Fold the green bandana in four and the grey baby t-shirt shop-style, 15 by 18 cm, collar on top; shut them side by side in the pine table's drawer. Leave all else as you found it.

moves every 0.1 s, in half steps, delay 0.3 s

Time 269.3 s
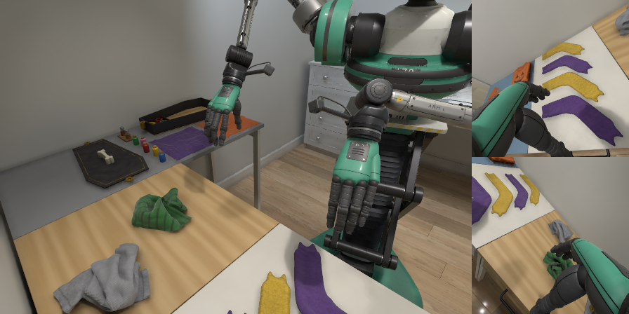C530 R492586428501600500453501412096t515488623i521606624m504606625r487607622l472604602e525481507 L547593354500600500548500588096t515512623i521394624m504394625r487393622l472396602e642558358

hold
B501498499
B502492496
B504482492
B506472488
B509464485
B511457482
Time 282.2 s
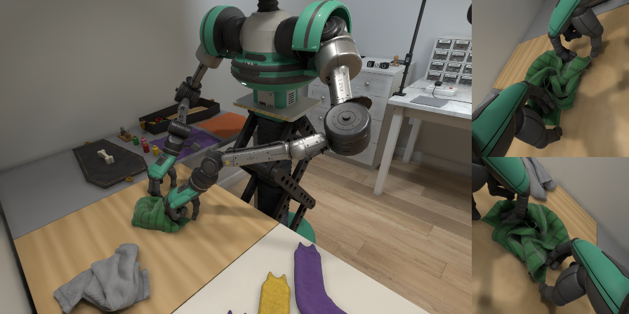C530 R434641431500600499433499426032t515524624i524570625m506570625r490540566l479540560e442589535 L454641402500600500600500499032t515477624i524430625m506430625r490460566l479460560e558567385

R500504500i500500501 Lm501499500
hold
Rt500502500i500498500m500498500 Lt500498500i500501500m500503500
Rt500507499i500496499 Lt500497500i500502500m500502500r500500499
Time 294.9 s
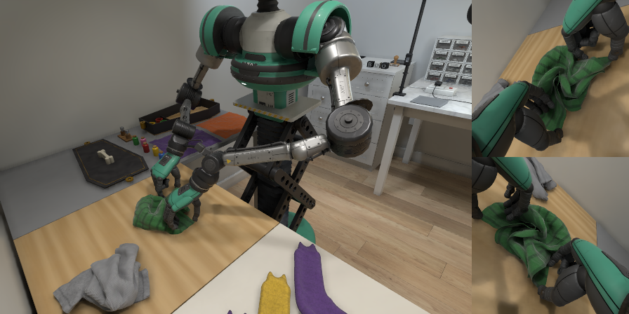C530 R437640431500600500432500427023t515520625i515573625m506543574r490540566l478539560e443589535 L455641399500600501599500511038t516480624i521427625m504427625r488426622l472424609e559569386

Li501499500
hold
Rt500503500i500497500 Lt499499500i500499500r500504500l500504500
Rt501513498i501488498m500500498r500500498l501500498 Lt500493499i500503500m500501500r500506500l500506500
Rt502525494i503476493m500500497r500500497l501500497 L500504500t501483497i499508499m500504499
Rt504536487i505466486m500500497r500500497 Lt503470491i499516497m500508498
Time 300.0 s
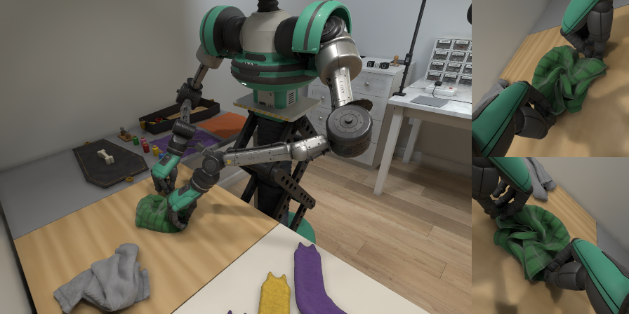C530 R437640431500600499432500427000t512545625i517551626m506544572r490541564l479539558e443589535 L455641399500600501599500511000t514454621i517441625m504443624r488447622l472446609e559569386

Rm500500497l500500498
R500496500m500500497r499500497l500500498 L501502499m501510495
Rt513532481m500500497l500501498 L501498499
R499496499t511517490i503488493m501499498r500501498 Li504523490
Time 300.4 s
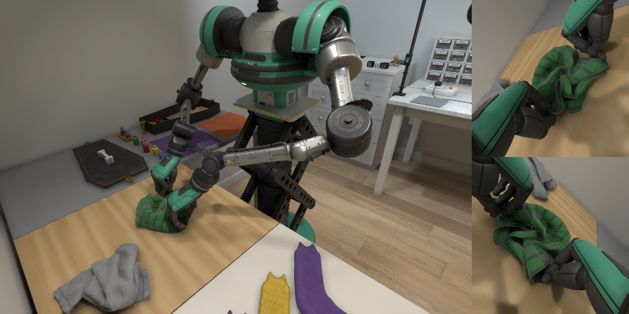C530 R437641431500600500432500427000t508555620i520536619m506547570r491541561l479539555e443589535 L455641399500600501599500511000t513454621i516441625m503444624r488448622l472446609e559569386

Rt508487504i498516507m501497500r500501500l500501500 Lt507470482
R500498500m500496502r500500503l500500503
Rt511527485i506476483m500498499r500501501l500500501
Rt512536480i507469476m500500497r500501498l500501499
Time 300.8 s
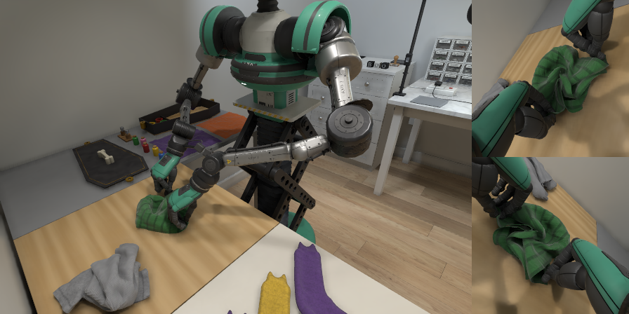C530 R437641431500600500432500427000t508555620i519539621m506549569r490541558l479540553e443589535 L455641399500600501599500511000t514453621i517441625m503444624r488448622l472446609e559569386

R500498500t511530484i506476482m500500498r500501498l500500499 L500498500
R500494500t509507497i500499498m500497501r500500502l501500501 L500496500
R500486500t507482504i496526508m500497502r500499505l500499503 L500492500
R499480501t506478504i495531509m500496505r500499503 L500486500
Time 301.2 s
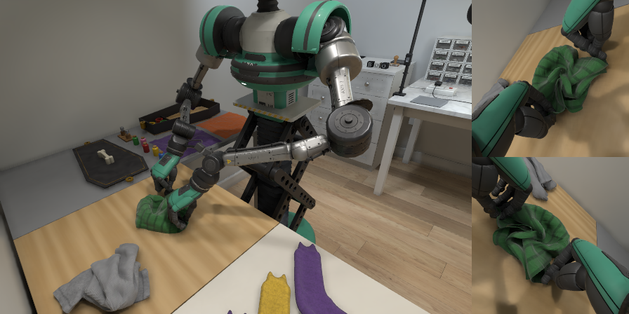C530 R437640431500600500432500427000t507556619i520532617m506548569r490542559l478541553e443589535 L455641399500600501599500511000t514453621i517441625m503444624r488448622l472446609e559569386

R497476503t505475505i496529508r500500502l501498503 L500480500
R497472506t506480504r500500502l501499503 L500474500
R497468508500498500500t505492502i499507502 L500468500499500501500
R497464511497494503500t502493500i499506500r500500502 L500462500499500504500
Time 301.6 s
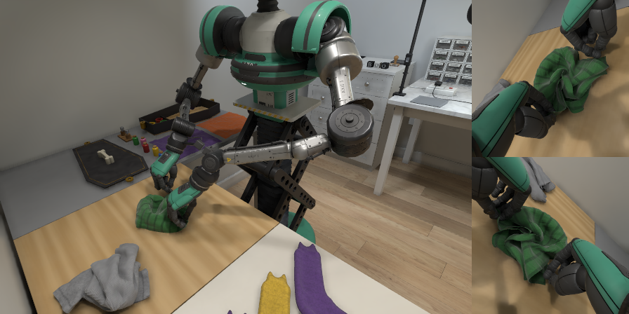C530 R437638431500600500432500427000t508544621i518549622m506544573r490541562l478540556e443589535 L455639399500600501599500511000t514453621i517441625m503444624r488448622l472446609e560568385

R492464520494488503500t501489500i499511500l500500501 L497456500499500507500
R489464531493484504500t500485500i499516500r500499501 L496448501500500508500
R485462541492482506500t501484500i500516500r500499501 L494442503499500510500
R485462547492482506500t500489500 L493436501499500510500
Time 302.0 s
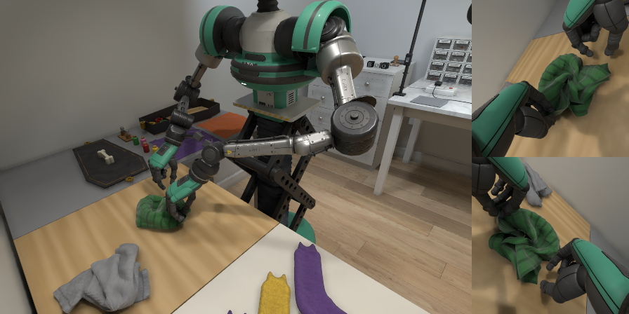C530 R436631433499600498434498425012t515527624i515566625m506544574r490541565l479539559e441587537 L455632399498600500599502511000t514453621i517441625m503444624r488448622l472446609e561566384

R480462548492482506500t500494500 L490432501499500510500
R482464550492482506500 L489428500499500510500
R483466545492482506500 L492428500500500511500e507476487
R487470538492482506500 L493428501500500511500e508476489
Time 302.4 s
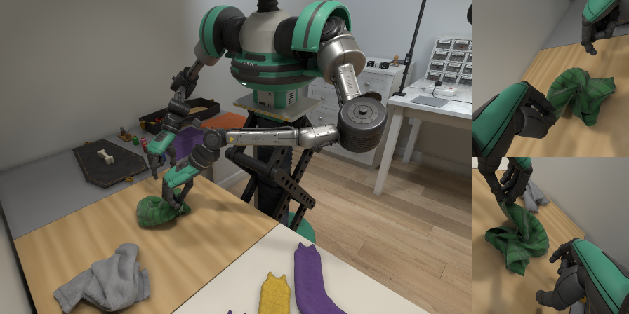C530 R433624441496600492444491418038t515510624i515583625m506544574r490540566l479539559e437580548 L453620399491600499599509511000t514453621i517441625m503444624r488448622l472446609e564564383

R492474531492484506500 L494430500500500511500e510478490
R497476525490486504500 L496430499499500513500
R499480521489488503500 L500432497499500513500
R500480520489488503500 L501430499499500513500
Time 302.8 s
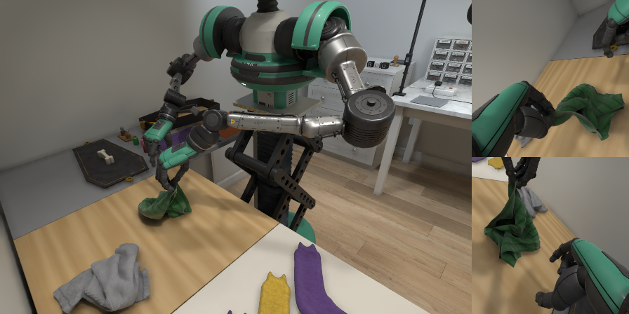C530 R430617449493599485455484412040t515509624i515584625m506544574r490540566l479539559e432568561 L451606399484599498598516511000t514453621i517441625m503444624r488448622l472446609e565559381

R499480518489488503500 L500432500499500513500
R502480518490488501500 L499430499497500514500
R499482518490490501500 L500430497497500514500
R500482517489490503500 L500428497500500514500
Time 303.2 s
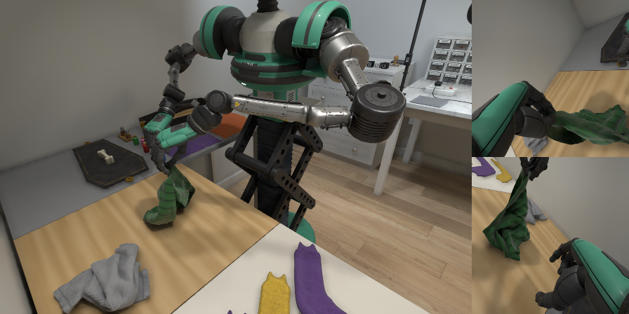C530 R429613453492597477463476410040t515509624i515584625m506544574r490540566l479539559e431556569 L451592399475597498596525511000t514453621i517441625m503444624r488448622l472446609e568556379

R500484517490490504500 L500428497500500514500
R500484514490488504500 L499428499499500513500e510476493
R499484513489488503500 L500428500497500514500
R501486513489488503500 L501426499499500513500
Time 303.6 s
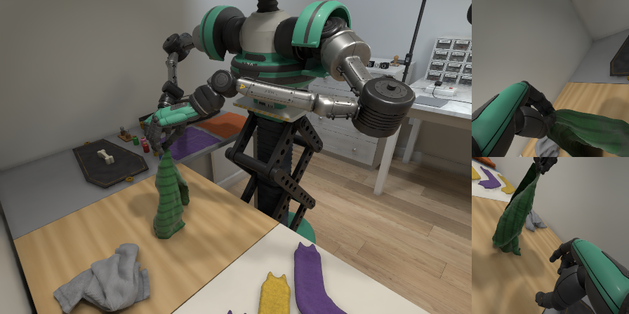C530 R429609457492595469470468410040t515509624i515584625m506544574r490540566l479539559e430545573 L450578398466594496593534511000t514453621i517441625m503444624r488448622l472446609e570552378

R501490513490490501500 L501426499500502514500
R503490511490490501500 L500424497499500513500
R501492510489490503500 L500424497497500514500m502511495
R500492508489488503500 L500424500497500514500
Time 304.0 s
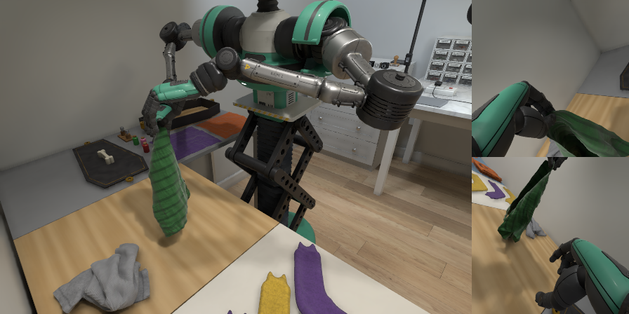C530 R429606459492592462479461410040t515509624i515584625m506544574r490540566l479539559e428533574 L450563398457590495590543510000t514453621i517441625m503444624r488448622l472446609e572548377

R499494507492488503500 L500428500499500513500
R500496506492490503500 L501434499500500511500m500511495
R501498504493492501500 L501444499500500511500
R501500501494494500500 L501460499e503484497
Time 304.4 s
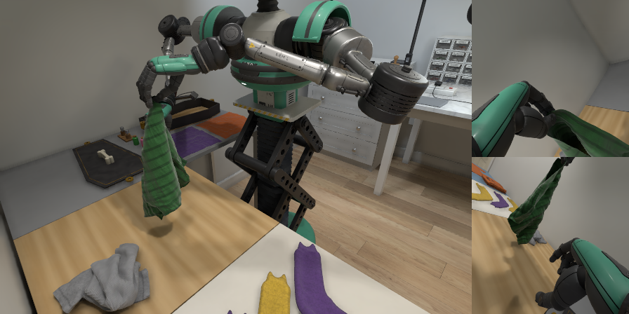C530 R430604461494589455486454412040t515509624i515584625m506544574r490540566l479539559e428526573 L450548398449586494585552509000t515453621i518441625m505443625r488448622l472446609e573545377

L500474500499500504500l500501500
hold
R500498500499500501500
hold
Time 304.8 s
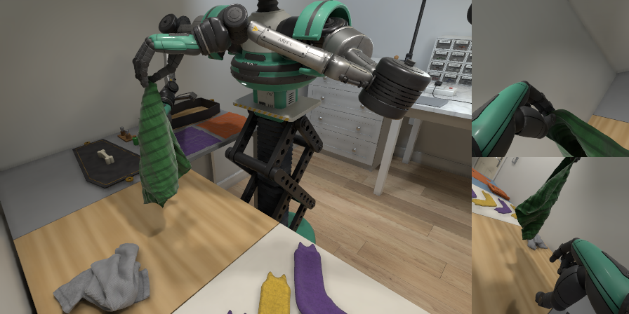C530 R430604461495587451491450414040t515509624i515584625m506544574r490540566l479539559e428525574 L450537398444582494582557509000t515453621i518441625m504444625r488448622l472446609e572542376

hold
R500500500
hold
Ri500501500
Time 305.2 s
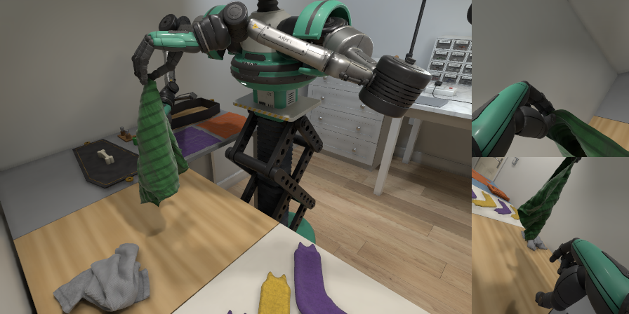C530 R430604461495586450491450414040t515509624i515584625m506544574r490540566l479539559e428526574 L450537397443582494582557509000t515453621i518441625m504444625r488448622l472447609e572541376

Rt500497501i501505501m500500507r500500502
Rt500490501i502511501m499506525r499498516l501498509
Rt500483499i504517499m498530544r498517545l500504531
Rt500483498i505515498m498555541r494551552l496531547
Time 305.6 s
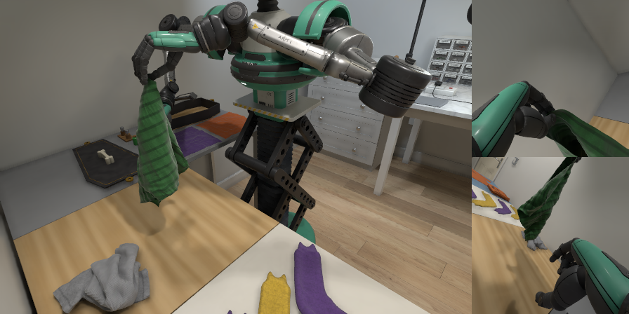C530 R430604461495586450491450414040t515509624i515585625m506544574r490540566l479539559e428526574 L450537398443582494582557509000t515453621i518441625m504444625r488448622l472447609e572541376

Ri504510498m499550523r498565535l492562533
Ri502504499m500533505r500544510l491557511
Rm500514500r502522499l497531495
Rl501511495
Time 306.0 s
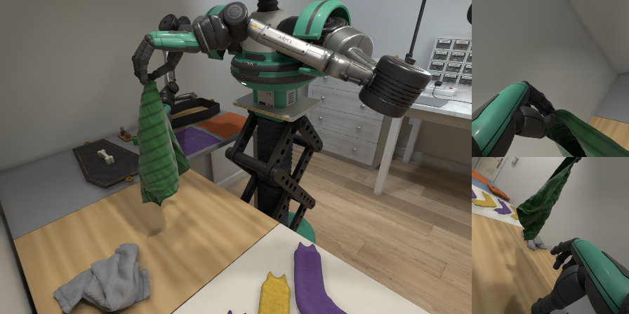C530 R430604461495586450491450414088t515490624i520604625m504584624r487571620l476555604e428526574 L450537398443582494582557509000t515453621i518441625m504444625r488448622l472447609e572541376

Rr500505499l501506497
hold
hold
hold
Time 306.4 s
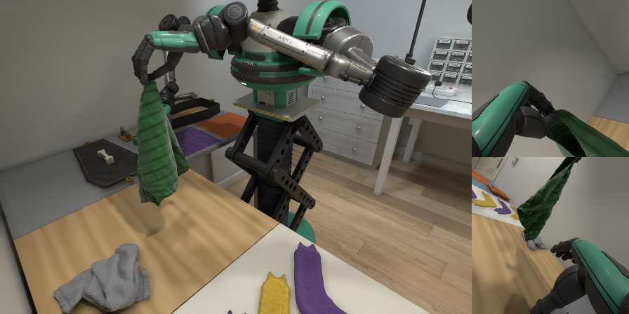C530 R430604461495586450491450414096t515488623i521606624m504606626r488606622l472602604e428526574 L450537398443582494582557509000t515453621i518441625m504444625r488448622l472447609e572541376

hold
hold
hold
hold
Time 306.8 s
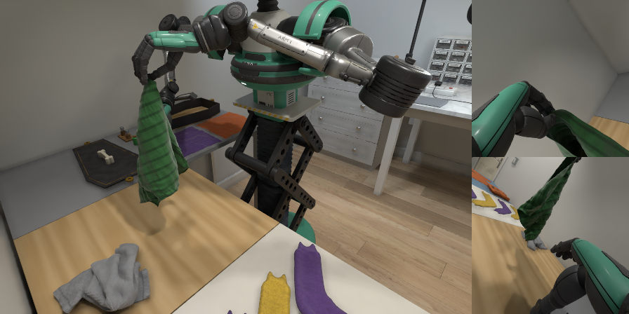C530 R430604461495586450491450414096t515488623i521606624m504606626r488607622l472604602e428526574 L450537398443582494582557509000t515453621i518441625m504444625r488448622l472447609e572541376

hold
hold
hold
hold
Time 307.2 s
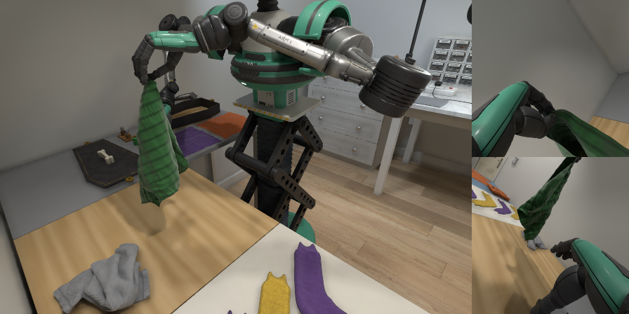C530 R430604461495586450491450414096t515488623i521606624m504606626r488607622l472604602e428526574 L450537398443582494582557509000t515453621i518441625m504444625r488448622l472447609e572541376

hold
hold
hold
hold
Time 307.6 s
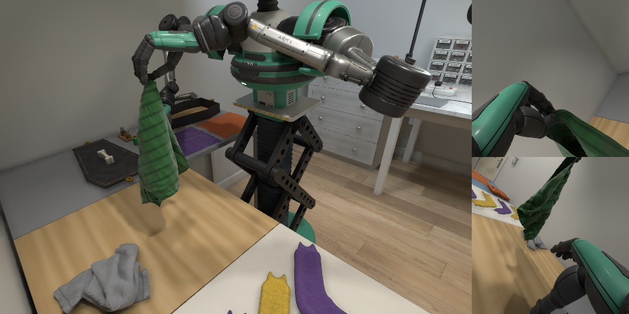C530 R430604461495586450491450414096t515488623i521606624m504606626r488607622l472604602e428526574 L450537398443582494582557509000t515453621i518441625m504444625r488448622l472447609e572541376

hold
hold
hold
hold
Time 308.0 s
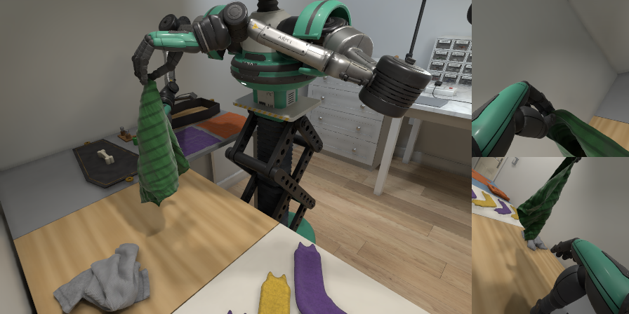C530 R430604461495586450491450414096t515488623i521606624m504606626r488607622l472604602e428526574 L450537398443582494582557509000t515453621i518441625m504444625r488448622l472447609e572541376

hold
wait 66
R501498496499502496500t500507501i500493501m500498499r500497500l500498501 L499498499
R501498493497506492500t500512501i500487501m500492499r500492500l501494503 L497498497
R501496487494510489500t500515501i500485501m500488500r500488500l501490505 L496498496
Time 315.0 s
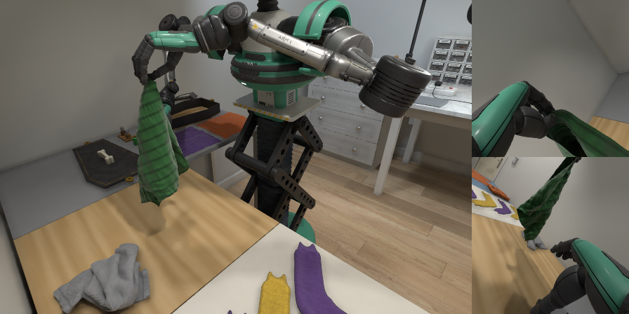C530 R430604461495586450491450414096t515488623i521606624m504606626r488607622l472604602e428526574 L450537398443582494582557509000t515453621i518441625m504444625r488448622l472447609e572541376

R504494484493514484500t500512500i500488500m500487500r500488500l500489505 L494500494
R507494479491516480500t500512500i500488500m500487500r500488500l500489503 L494500492
R507494476490518479500t500513500i500488500m500488500r500488500l500489501 L494500492
R507494476489520477500t500513500i500488500m500488500r500488500l500489500 L493500490
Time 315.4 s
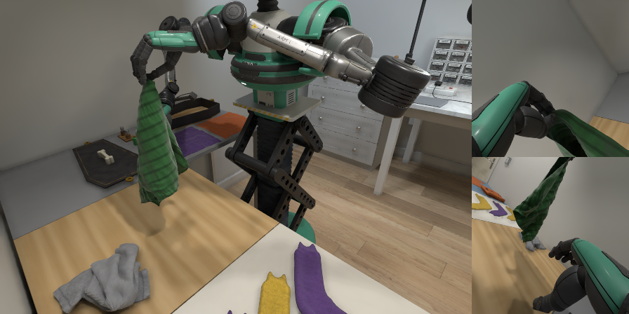C530 R430604459498585448484448416076t515502624i521591625m504596625r488596622l473595607e428527574 L449536397443582494582557509000t515453621i518441625m504444625r488448622l472447609e572541376

R507492476490520476500t500511500i500493500m500488500r500488500l500490500 L493500490
R507492476490520476500t500502500i500495500m500489500r500489500l500495500 L493500490
R506492475490520479500t500502500i500496500m500495500r500495500l500496500 L493498490
R507494476489520477500t500499500i500499500m500501500r500497500 L493498490t506470482
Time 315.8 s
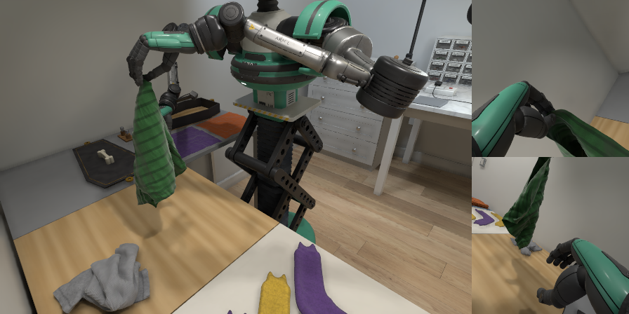C530 R432602454503582442466447423046t515517624i521576625m504580625r488581622l473579609e429534574 L448537395443582494582557509000t515453621i518441625m504444625r488448622l472447609e571541376

R508494475490520476500t501509498i500495499m500500499 L491500492
R507494476490520476500t500501500i500499500m500498500 L491500492
R507492476490520476500t500505499i500497499m500498500 L493500490
R507492476489520477500t501511498i500494499m500496500 L493498490
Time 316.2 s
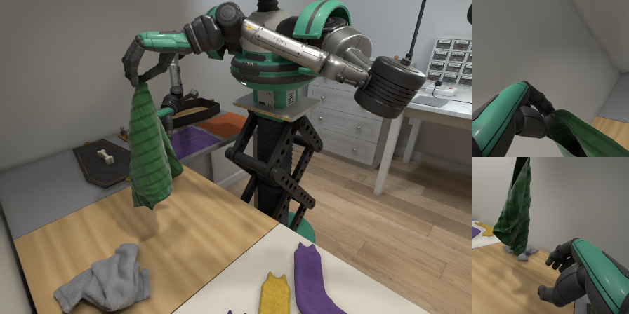C530 R433601449508576436447449432038t515520624i521572625m504574625r488573622l472574609e429542573 L446536393443582494582557509000t515453621i518441625m504444625r488448622l472447609e570541376

R508492475489520477500t500499500i500502500m500499500 L493500490
R508494475490520479500 L493498490
R507494476491520477500 L494500492
R507494476490520476500t500497501 L493498493
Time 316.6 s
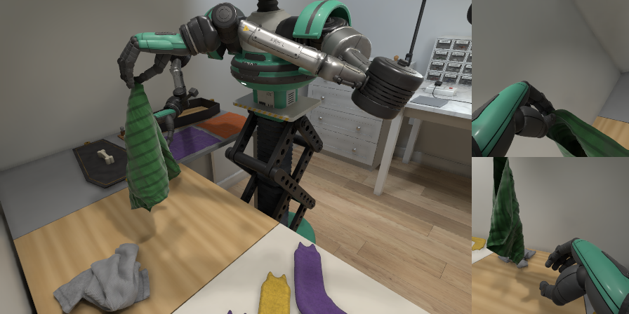C530 R435599444511570429430455445024t516529623i521566624m504570625r488572622l472574609e431551571 L444537391443582494582557509000t515452621i518441625m504443625r488448622l472447609e569541375

R508494475489520477500 L493500490
R508494475489520477500 L493498490
R508494477490520476500 L493500490
R508494477490520476500 L493498490
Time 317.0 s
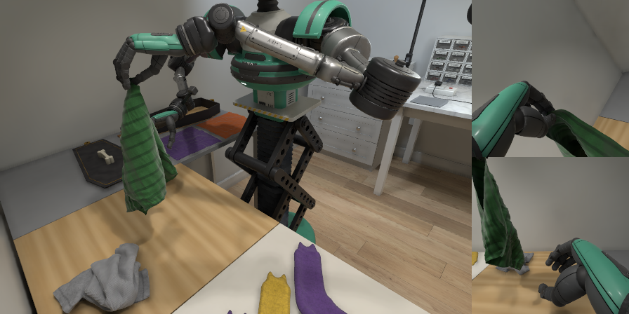C530 R436598439512563423417464458034t515522624i521571625m504571625r488572622l472574609e433561568 L443537389443582494582557509000t515452621i518441625m504443625r488448622l472447609e567541375

R508494475490520476500e518548470 L493498490
R508494475489520477500e521548467 L493498490
R508494475490520479500 L491500492
R510492476490520479500 L491498492
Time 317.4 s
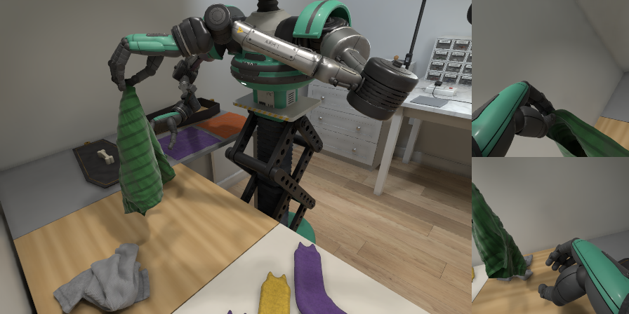C530 R438596433510555417407476472034t515522624i521572625m504571625r488572622l472574609e437571564 L441537387443582494582557509000t515452621i518441625m504443625r488448622l472447609e566542375

R510492476490520476500 L493498490
R510494476490520476500 L493500490
R508494475490520476500 L493500490
R508494475489520477500 L493500490
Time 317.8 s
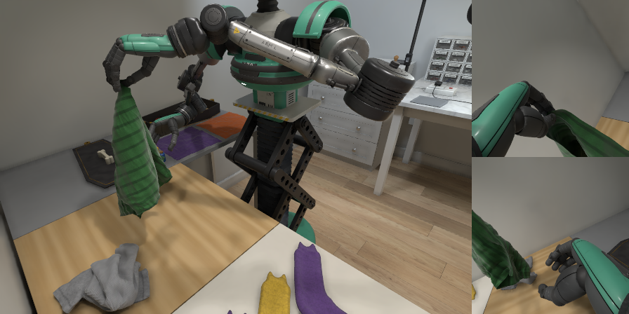C530 R439595428507548413401490487034t515522624i521572625m504571625r488572622l472574609e442581557 L440536385443582494582557509000t515452621i518441625m504443625r488448622l472447609e565542375

R508492475489520477500e532534456 L493498490
R511494474490520476500e531530455 L493500490
R510492473490520476500 L493500493
R510494476490520476500 L493500493
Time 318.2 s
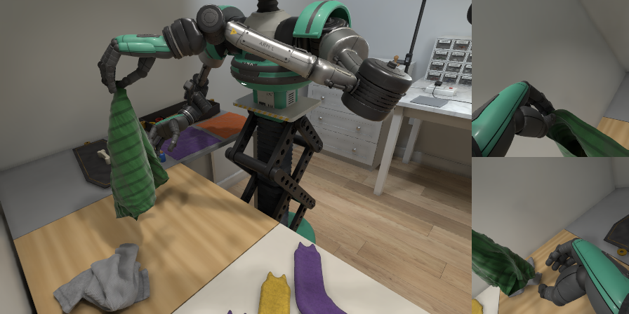C530 R441593423501540409400506501034t515522624i521572625m504571625r488572622l472574609e449589549 L438537383443582494582557509000t515452621i518441625m504443625r488448622l472447609e564542375

R510494476490520479500 L493500490
R508494477491518480500 L493498490
R507494479493514482500 L496498493
R506496486494512486500 L496498496
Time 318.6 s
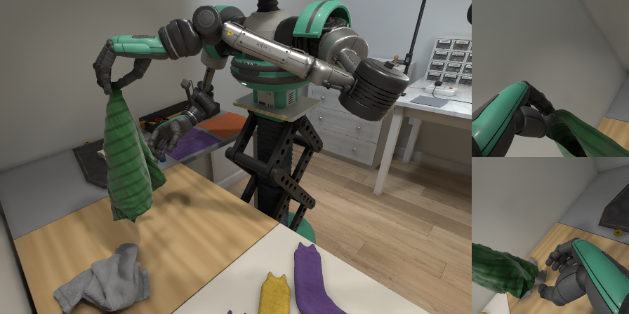C530 R442592418495534406404523514034t515522624i521572625m504571625r488572622l472574609e456595540 L437537382443582494582557509000t515452621i518441625m504443625r488448622l472447609e562542375

R504496490496508490500 L497500497
R503498494497504494500
hold
hold
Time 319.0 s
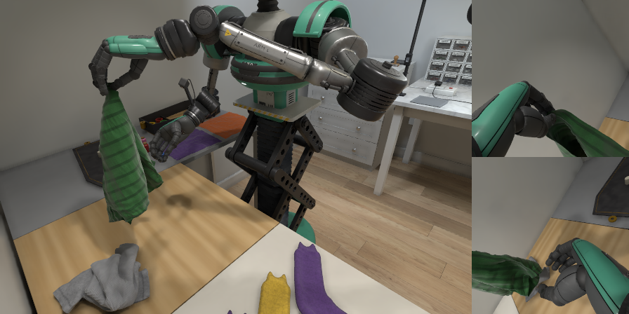C530 R444591414489531405409536522034t515522625i521572625m504571625r488572622l472574609e464599531 L435536380443582494582557509000t515452621i518441625m504443625r488448622l472447609e561542375

hold
hold
hold
hold
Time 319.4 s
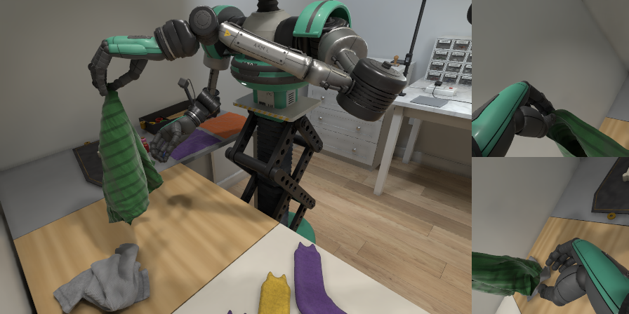C530 R444591413489530405410537522034t515522624i521572625m504571625r488572622l472574609e464599531 L435537380443582494582557509000t515452621i518441625m504443625r488448622l472447609e561542375

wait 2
R497498497
R496498493
R491496489
R490496484
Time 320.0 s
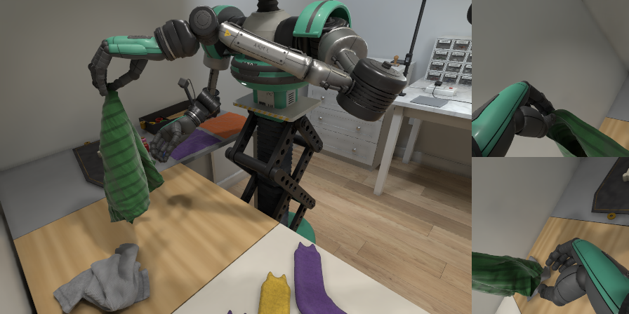C530 R444591413489530405410537522034t515522625i521572625m504571625r488572622l472574609e464599531 L435537380443582494582557509000t515452621i518441625m504443625r488448622l472447609e561542375

R489496480
R489498477t500502500i500499501m500499501r500497500l500498500e490498479
R489496477t500504499i500499500m500500501e489498477
R489500477t501511498i500496499m500498499
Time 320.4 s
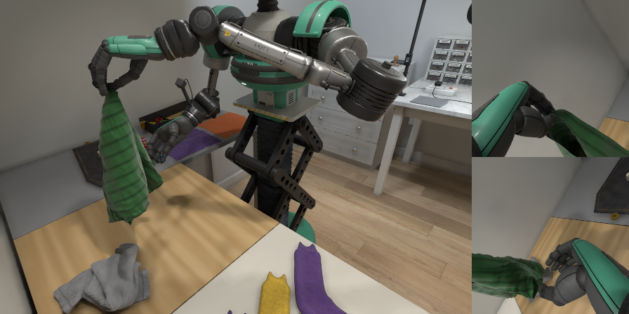C530 R442590411489530405410537522034t515522625i521572625m504571625r488572622l472574609e464599529 L435537380443582493582557509000t515452621i518441625m504443625r488448622l472447609e561542375

R490502476t500501500i500498500m500499500
R494504475 L500498500
R496504476t499495501
R498504479
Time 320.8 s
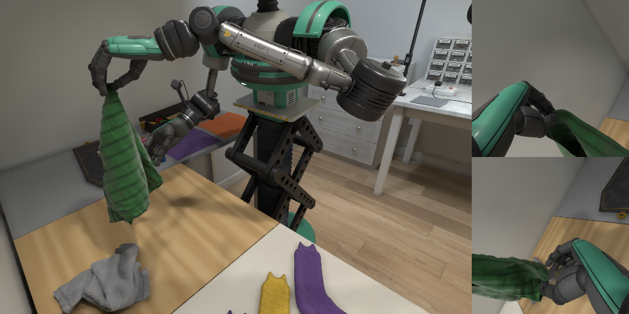C530 R440590406489530405410537522025t516529623i521569625m504569625r488570622l472572609e462599524 L435537380443582493582557509000t515452621i518441625m504443625r488448622l472447609e561542375

R499504484
R500502489
hold
hold
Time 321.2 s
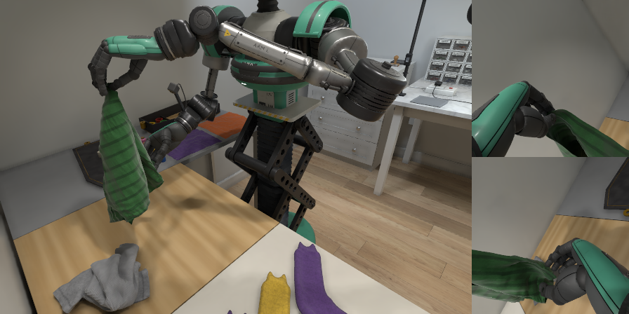C530 R439591401489530405410537522030t515525624i521569625m504570626r488569622l472572609e462599520 L435536380443582494582557509000t515452621i518441625m504443625r488448622l472447609e561542375

hold
R500500500
Rt500503500i500497500m500497500r499497500l500497500
Rt500504499m500498499l500496500
Rt501514496i500492498m500496498r500497500
Rt500501500i500499500m500499500
Rt501507499i500495499m500497500
